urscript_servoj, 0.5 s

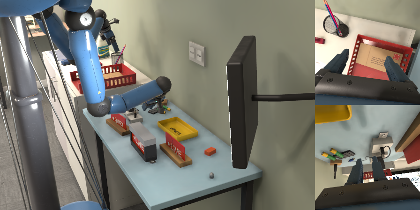R joints 2 -1 100 45 -96 -83, 438 -73 83, 3 70 -71, -100 4 0, 26. L joints 31 31 97 3 -103 142, 586 509 260, 39 17 -90, -9 -97 -22, 94. Torso joints 725. Base. Camera -508 -1575 824, 51 77 -38, 82 -57 -5
servoj([0.0404, -0.0155, 1.7509, 0.7877, -1.6825, -1.4552]) # right
rq_move(184) # right
servoj([0.5472, 0.5334, 1.6991, 0.0585, -1.7917, 2.4864]) # left
rq_move(0) # left
set_torso([0.725])
set_base([0.000, 0.000, 0.0000])

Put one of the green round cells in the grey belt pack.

servoj([-0.1031, 0.2142, 1.5461, 0.4927, -1.7363, -1.4896]) # right
set_base([0.000, 0.000, 0.0001])
